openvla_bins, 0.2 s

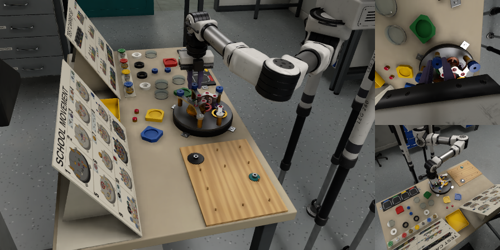R 25 -141 1198, -4 80 60, 98 -8 18, 22. Base. Camera 702, 4 -79 -61

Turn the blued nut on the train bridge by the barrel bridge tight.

128 128 128 125 196 181 1 128 128 128
